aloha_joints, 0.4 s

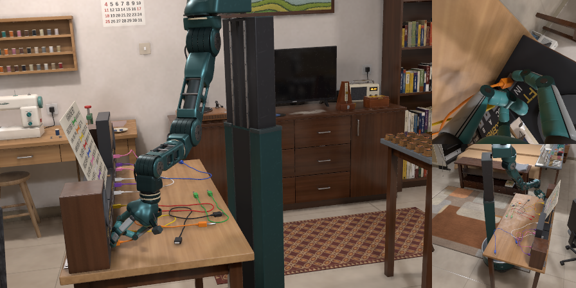R joints -36 29 59 -3 -87 61, 545 220 39, 62 -29 -73, 66 -31 68, 37, tips 0 29 107, 22 13 152, -22 13 152. Torso joints 742. Base. Camera 1009 1493 628, -53 -82 -23, -83 55 -5
[-0.625, 0.501, 1.037, -0.046, -1.514, 1.067, 0.25, 0.000, 0.029, 0.107, 0.022, 0.013, 0.152, -0.022, 0.013, 0.152, 0.742, 0.000, 0.000, 0.000]

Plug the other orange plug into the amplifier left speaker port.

[-0.624, 0.497, 1.051, -0.046, -1.523, 1.066, 0.25, 0.000, 0.030, 0.107, 0.022, 0.013, 0.153, -0.022, 0.013, 0.152, 0.742, 0.000, 0.000, 0.000]
